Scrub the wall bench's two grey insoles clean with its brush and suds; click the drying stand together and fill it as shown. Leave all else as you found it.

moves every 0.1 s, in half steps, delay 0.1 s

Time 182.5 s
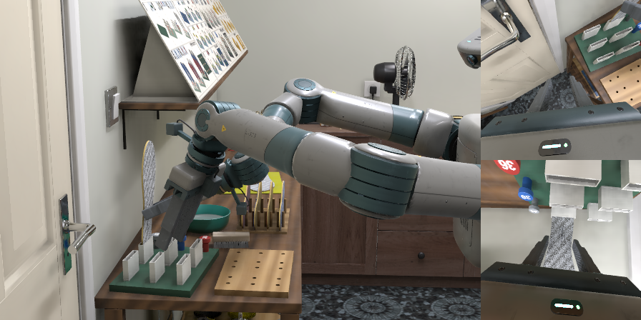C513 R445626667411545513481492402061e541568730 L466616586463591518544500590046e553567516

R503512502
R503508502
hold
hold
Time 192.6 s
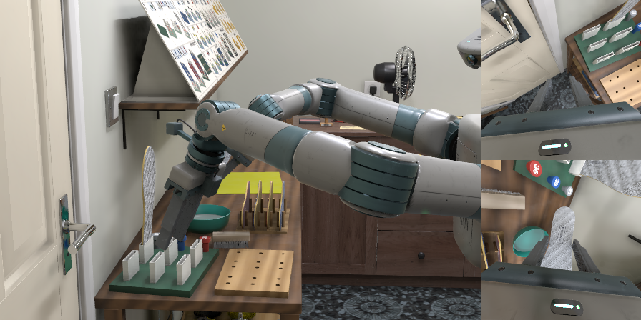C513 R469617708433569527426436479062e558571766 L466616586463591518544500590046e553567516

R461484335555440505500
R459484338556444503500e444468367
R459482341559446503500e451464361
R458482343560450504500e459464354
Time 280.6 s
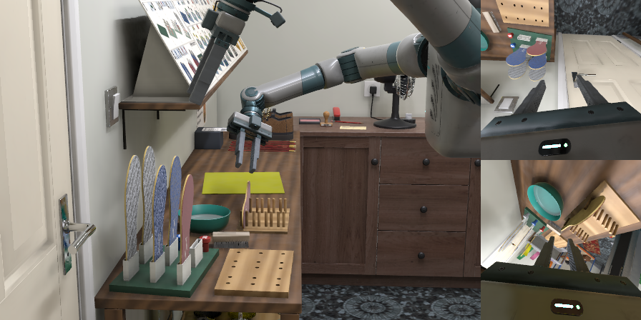C513 R502622763492560420591538519034e588554825 L477549606457590499511504401081e557483538

R517538625480540438500
R510536589484530452500
R505534552489520466500e474542478
R504526518e482538484
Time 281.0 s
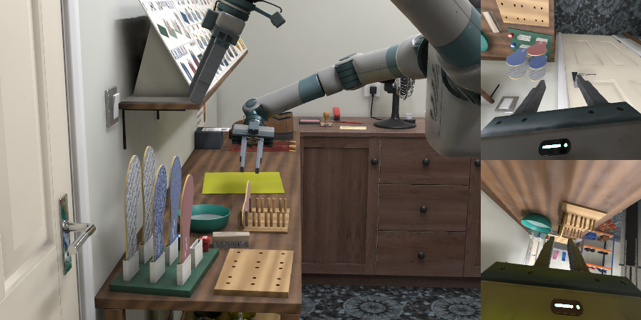C513 R505629783492552415600506494034e587559823 L477549606457590499511504401081e557483538

R502518497e491530488
hold
hold
hold
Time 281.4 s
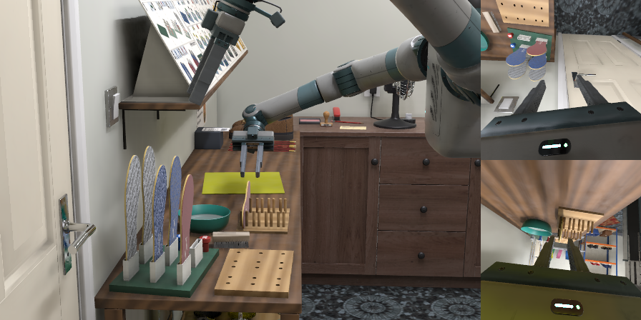C513 R505632784493551414600500492034e586564822 L477549606457590499511504401081e557483538

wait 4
R502498494
R501498493
hold
hold
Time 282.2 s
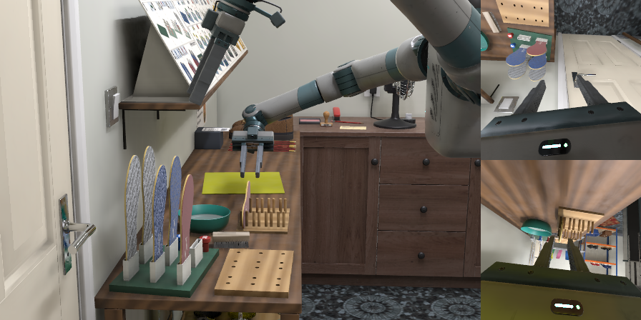C513 R505632784493551414600500492034e586564822 L477549606457590499511504401081e557483538

hold
R502500494500500500485
R501504488
R500514480
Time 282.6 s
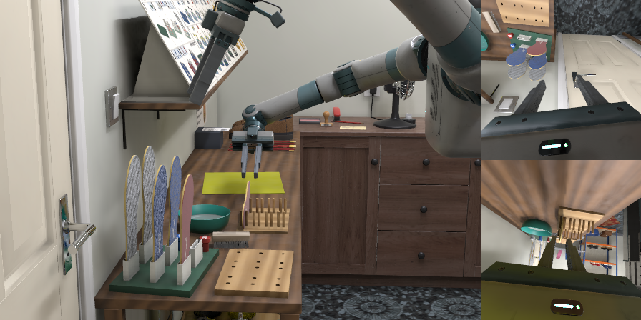C513 R504633783493551414600500492018e586564822 L477549606457590499511504401081e557483538

R500520474498500499500
R500524464e494528488
R498526458e497530488
R498526453
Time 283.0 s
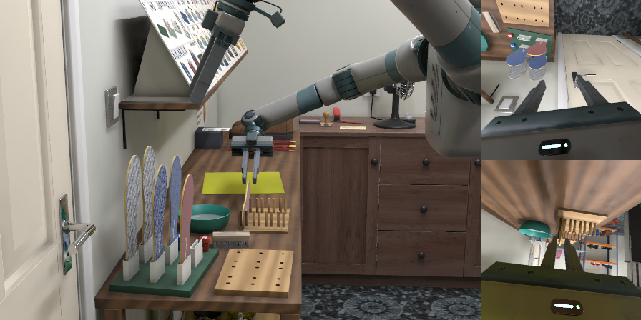C513 R504636779493550414600500492019e585566821 L477549606457590499511504401081e557483538

R497524455
R500518462
R499512472
R501506483
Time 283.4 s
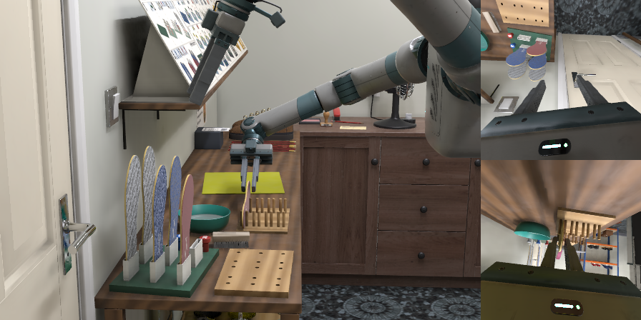C513 R503641772493550414600499492019e585570819 L477549606457590499511504401081e557483538

hold
hold
hold
R501498498500500500481
hold
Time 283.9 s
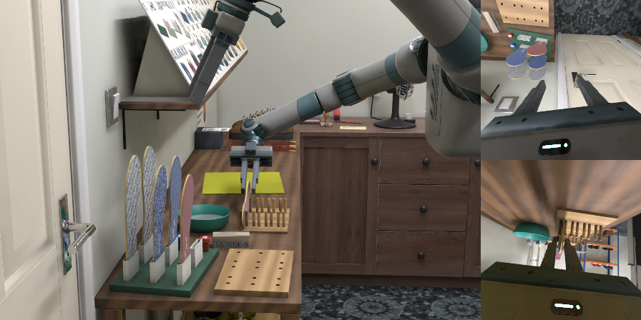C513 R503641770493550414600500492019e585571819 L477549606457590499511504401081e557483538

hold
hold
R503496500
R503488500
R503478500
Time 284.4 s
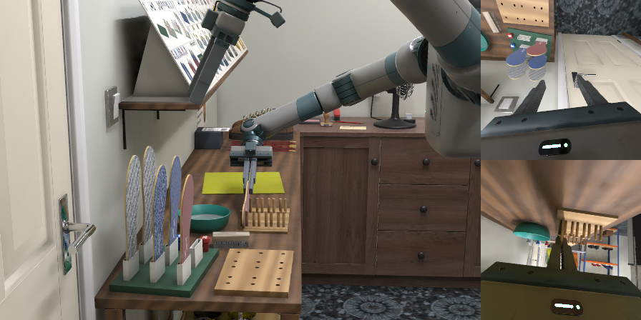C513 R503641770493550414600499492004e585571819 L477549606457590499511504401081e557483538

R501458498
R502442497502500501500
R502424494504500501500
R502412491510500500500
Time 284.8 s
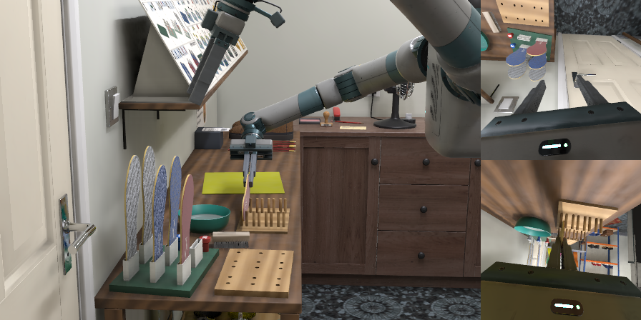C513 R503635770493551414600500492004e586568821 L477549606457590499511504401081e557483538

R501404476524500498500
R499396459540500498500e513418523
R501390437556498496500
R499382426571498494500
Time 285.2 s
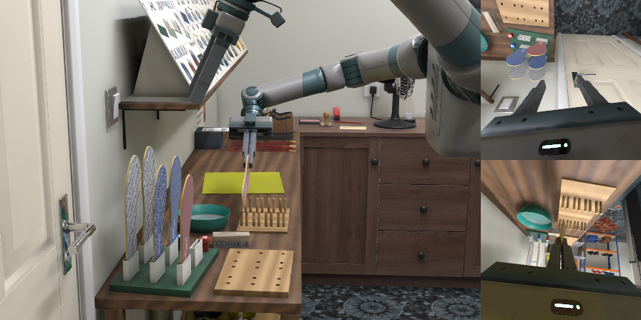C513 R503619766493564423600500491003e590558825 L477549606457590499511504401081e557483538

R500376419579498493500
R496372421582500496500
R495376428579502496500
R496384436574502497500e374406427
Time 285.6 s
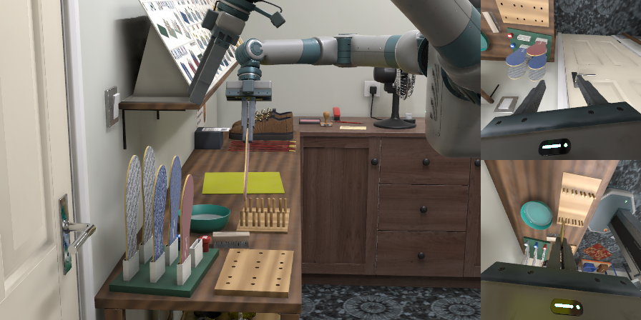C513 R503598753497591459600501493004e582543823 L477549606457590499511504401081e557483538

R500408452558502497500e391420428
R501432466541500496500e420436440
R504462482522500497500
R503482492
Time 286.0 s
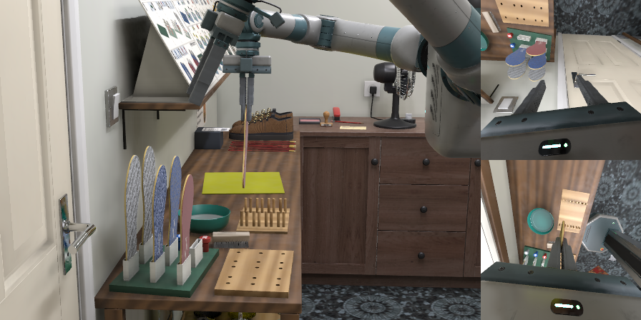C513 R502584745498600491600501492004e564529813 L477550606457590499511504401081e557483538

hold
hold
hold
hold
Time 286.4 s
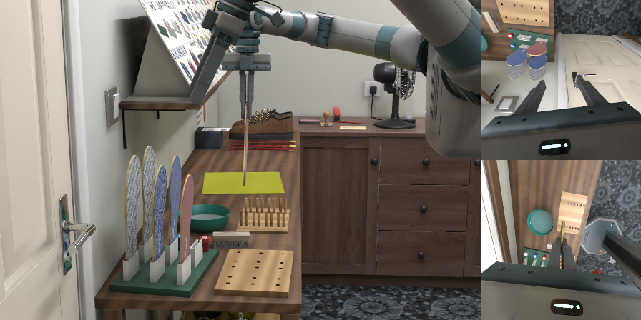C513 R502582744498600493600501493004e562526810 L477549606457590499511504401081e557483538

B500503499
B498510497
B496521494
B495534491
B494545488
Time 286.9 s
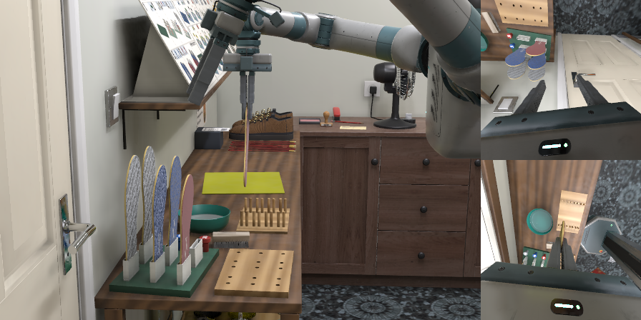C513 R503583743499600492600501492004e563526807 L477549605457590499511504401081e557483535

B492553486
B490560485
B490565483
B490568482
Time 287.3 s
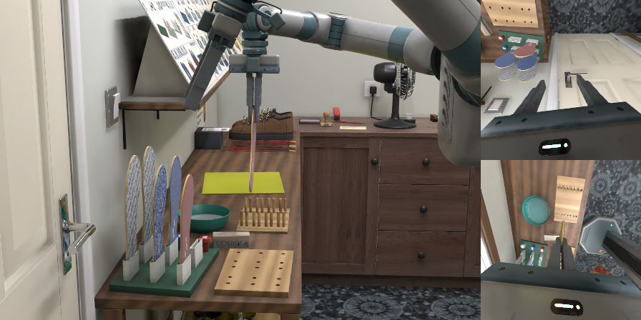C513 R508582725498600493599501488004e570526789 L477550588457590501507504400081e554484517

B490568481
B490567482
B491564483
B491558485
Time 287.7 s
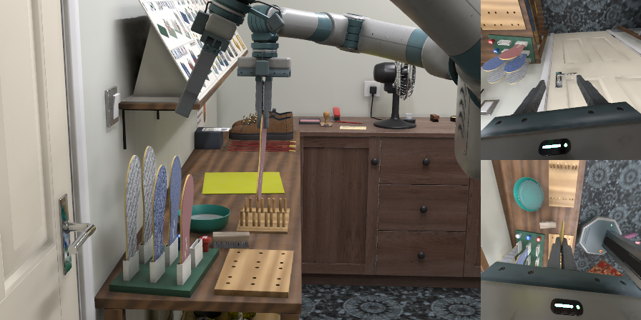C513 R514582704498600493598501483004e579526764 L475549569457590503502504400081e548483494

B492550487
B494540489
B496530492
B497518495
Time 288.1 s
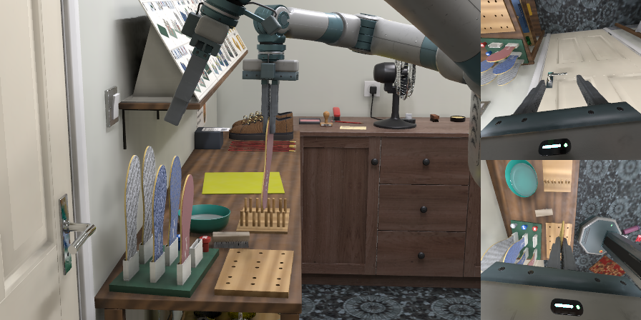C513 R517582687497600494598501479004e585526745 L473550553458590505498505400081e543483476

hold
hold
hold
hold
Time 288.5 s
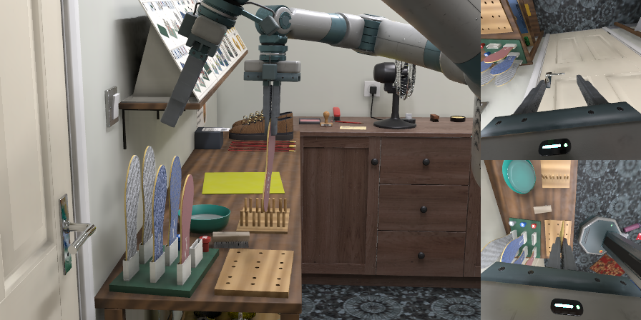C513 R517582684497600493598501478004e586526741 L472550551458590505497504400081e542483473

hold
hold
hold
hold
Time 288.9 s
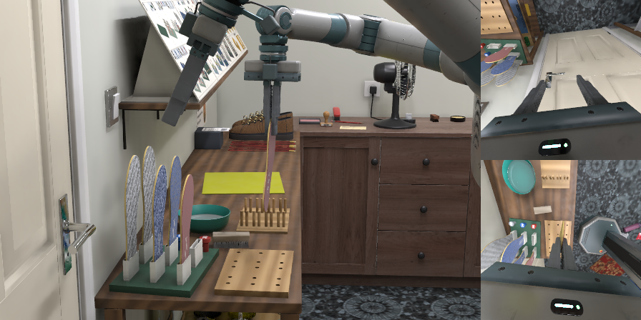C513 R517582684497600493598501478004e586526741 L472549551458590505497504400081e542483473

hold
R492502491504500501500
R477504477511500499500
R451510452522500497500
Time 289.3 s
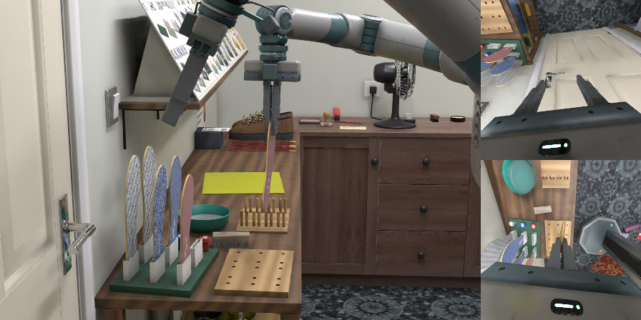C513 R517583684497600493598501478004e585526741 L472549551458590505497504400081e542483473

R427516431532500497500
R405522411541498496500
R393524399546498496500
R395526400548498497500e351482320
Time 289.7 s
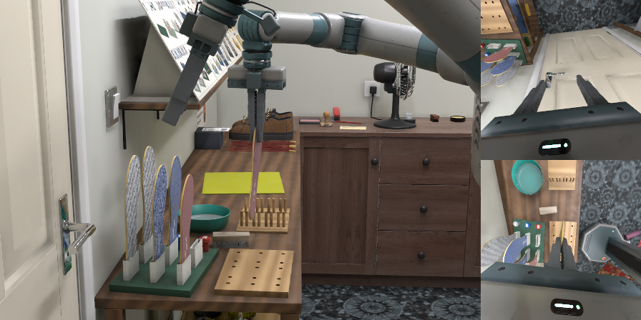C513 R506585674500600509598502479004e567524727 L472549551457590505497504400081e542483473

R403524407544498499500e377476320
R424524428536498500500e413474348
R448520449524498501500e442484386
R471516475
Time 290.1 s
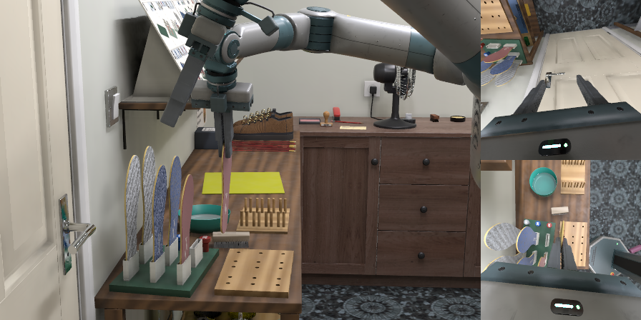C513 R489590658503594534598504480004e545520698 L472550551458590505497504400081e542483473

R489512491506500502500
R499508502
hold
hold
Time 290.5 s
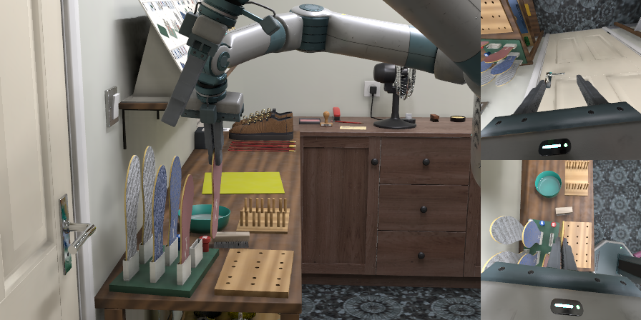C513 R485593655502592540598506481004e542519690 L472549551458590505497504400081e542483473

hold
hold
hold
hold
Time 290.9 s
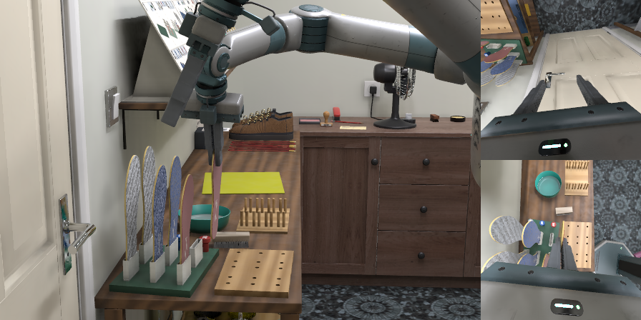C513 R485593655502592540598506481004e542519690 L472550551458590505497504400081e542483472

hold
R504498505
R504498505
hold
hold
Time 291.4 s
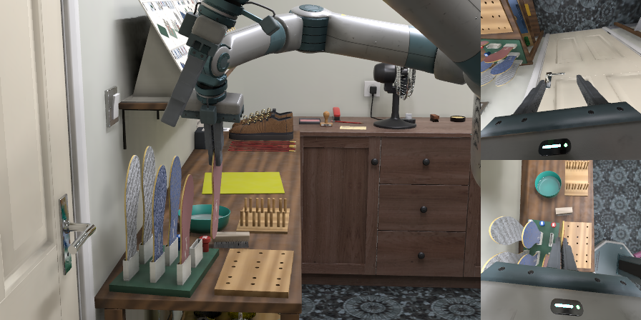C513 R485593655502592540598506481004e542519690 L472550551458590505497504400081e542483472

R503498502
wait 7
R496500502
R489500504
R475502506499500502500
R467502507
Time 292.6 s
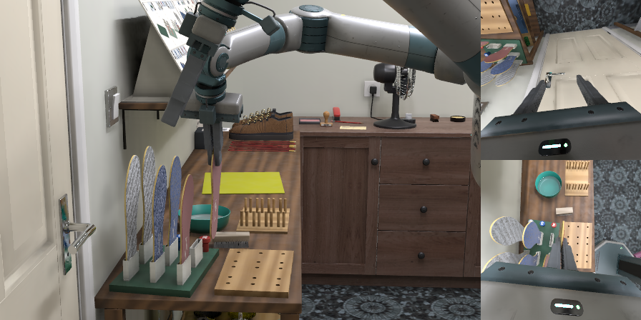C513 R485593655502592540598506481004e541520690 L472549551458590505497504400081e542483472

R461502508498500503500
R461502508
R469502507
R482504504
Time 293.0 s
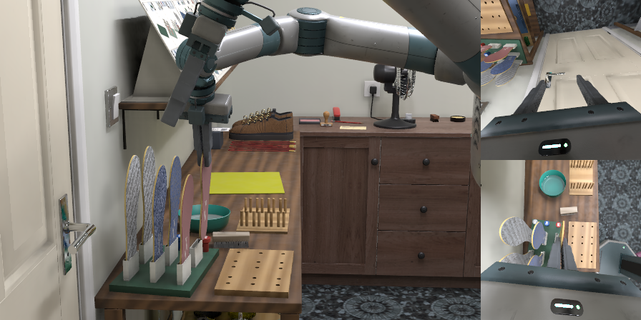C513 R478594656502592539598507481004e540521687 L472550551458590505497504400081e542483472

R493506502
R502510501
R503514502
R504518501
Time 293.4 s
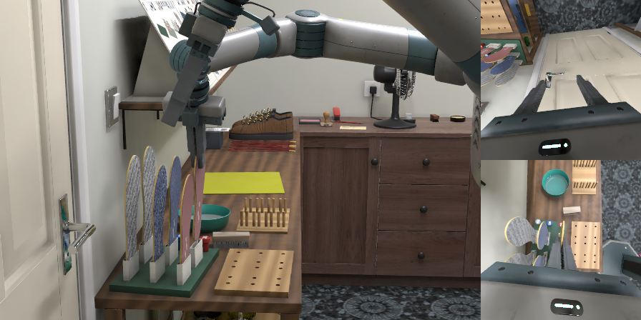C513 R475595657501592539598507481004e539522686 L472550551458590505497504400081e542483472

R503516502
R502512501
R503506502
R504502501
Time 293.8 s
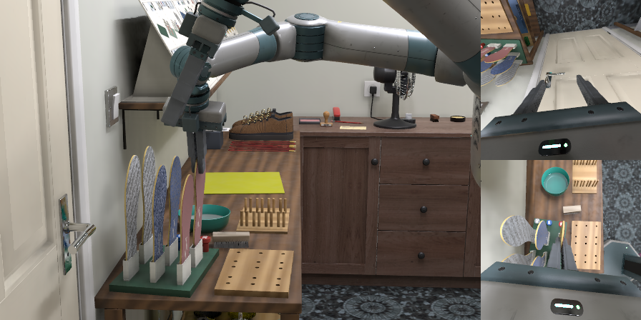C513 R476598657501592539598507481004e539524686 L472550551458590505497504400081e542483472

R504500501
hold
hold
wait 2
R503498500
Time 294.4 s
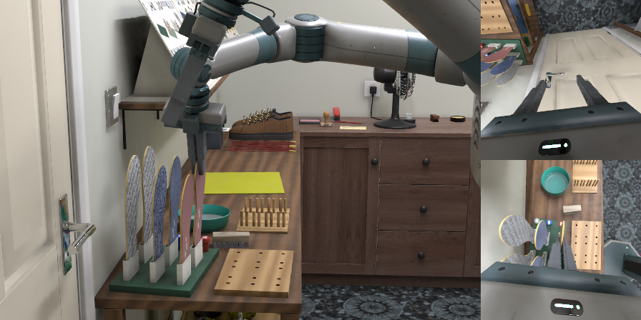C513 R476599657501592539598507481004e539525686 L472550551458590505497504400081e542483472

hold
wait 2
R503508502
R503520502e498512496
R503534502e496520495
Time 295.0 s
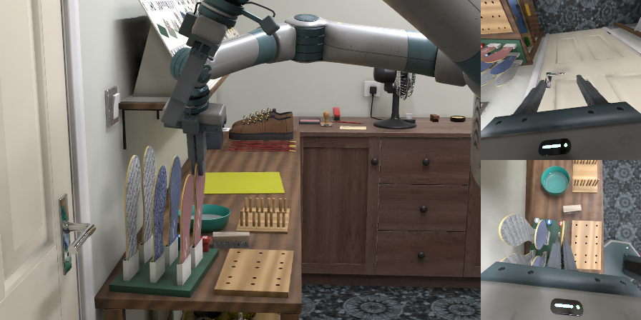C513 R475599656501592539598507481004e539525686 L472550551458590505497504400081e542483472

R504540501e496524495
R503538500e495522491
R503528500
R504518501
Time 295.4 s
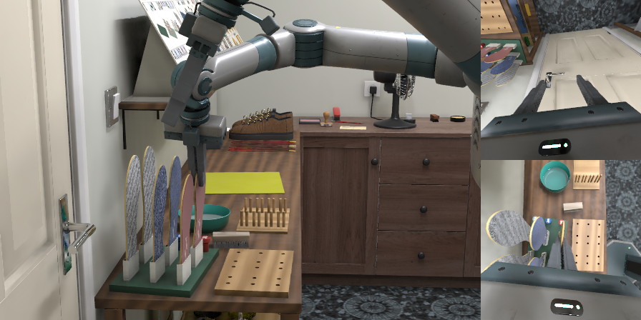C513 R475606656501592539598508481004e539528686 L472550551458590505497504400081e542483472

R504512501
hold
hold
hold
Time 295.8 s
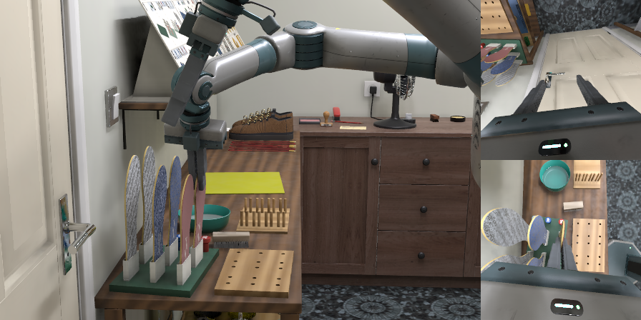C513 R476607656500592539598508481004e538529685 L472549551457590505497504400081e542483472

hold
R503504502498500499530
R504502501
hold
R503492500499500502500
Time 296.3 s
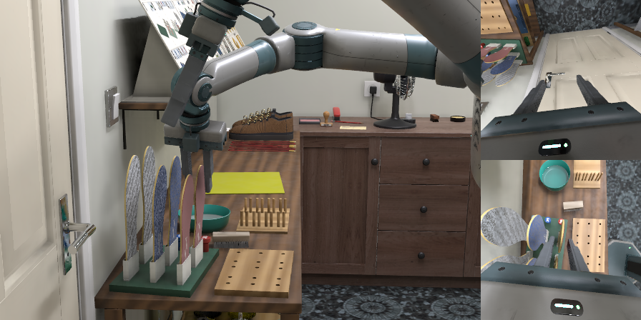C513 R476608656501592539598507481034e538529685 L472550551458590505497504400081e542483473

R504490498
R502486497
R505476491
R504462485
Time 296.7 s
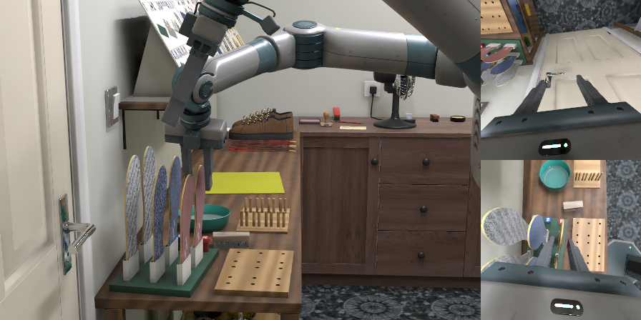C513 R476607656500592539598508481034e539529686 L472549551458590505497504400081e542483472

R503442477
R505428474
R515424481
R530432498497500500500
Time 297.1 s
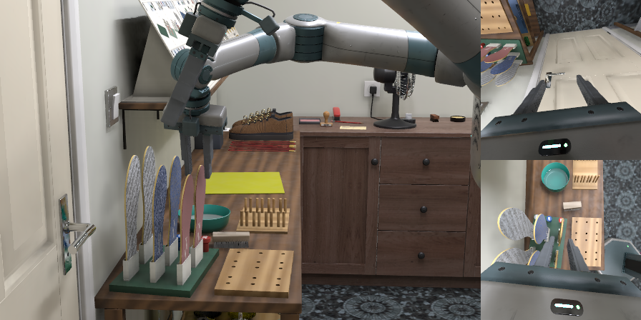C513 R476597652500592539598508481034e538524684 L472550551458590505497504400081e542483472

R551454529494500501500e529468558
R569476561490500500500
R587502590487502500500
R598522609486502499500
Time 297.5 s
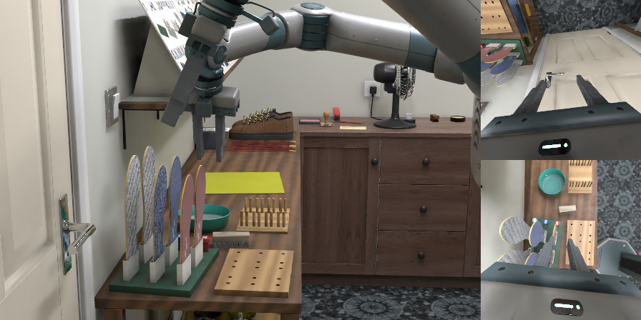C513 R484590657499593536598508481034e542518691 L472550551458590505497505400081e542483473

R603536618483502499500e592522645
R606542621483500499500
R606544621483500499500
R606544621484500498500
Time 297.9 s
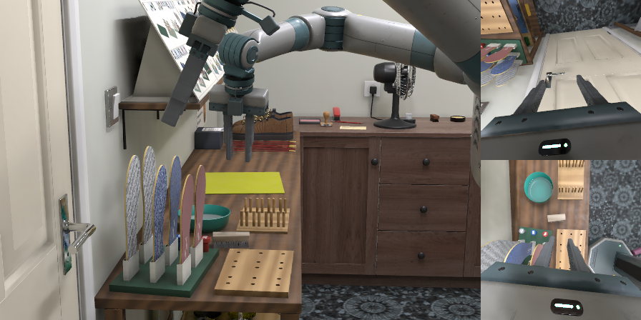C513 R500596676499596527598507480034e557521716 L472550551458590505497504400081e542483472

R599542613484500498500
R588538602487500497500
R569530577490500497500e592520564
R548520553493500499500
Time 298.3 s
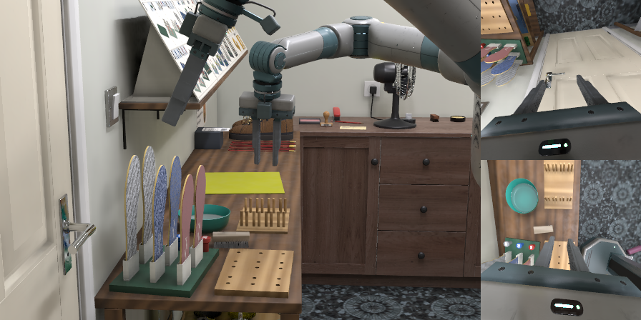C513 R516603695499598518598504480034e579527737 L473549551458590505497504400081e542483472

R526510528496500499500
hold
hold
hold
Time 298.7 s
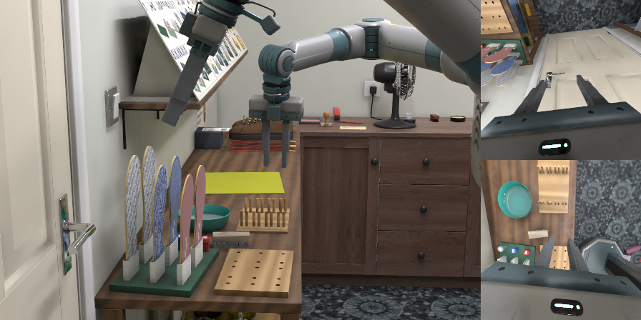C513 R521605700500599515598503480034e588529742 L472549551458590505497504400081e542484473

hold
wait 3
R500498497
hold
hold
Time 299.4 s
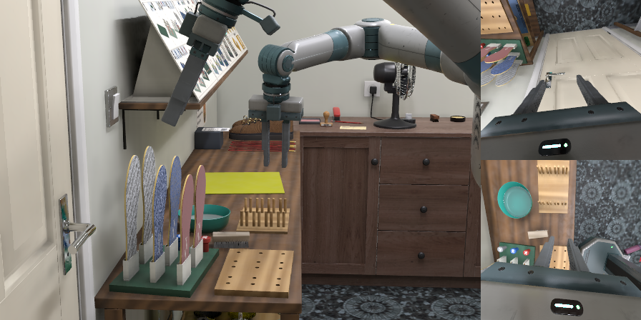C513 R521605700500599516598503480034e588529742 L472549551458590505497504400081e542484473

hold
hold
hold
hold
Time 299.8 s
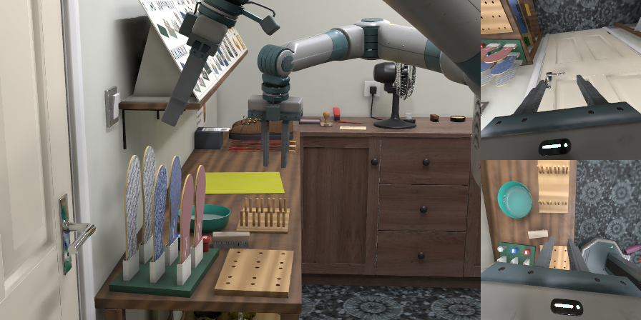C513 R521605700500599516598503480034e587529742 L472549551458590505497504400081e542484473

hold
hold
hold
hold
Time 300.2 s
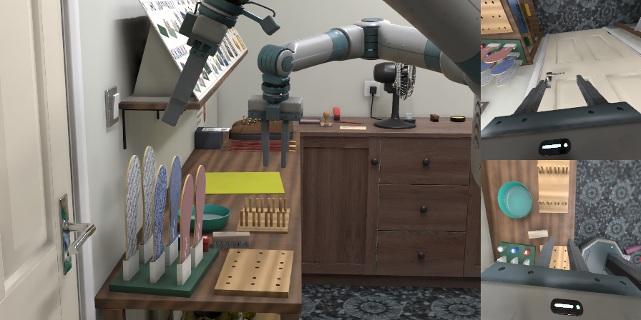C513 R521605700500599516598503480034e587529742 L472549551458590505497504400081e542484473

done
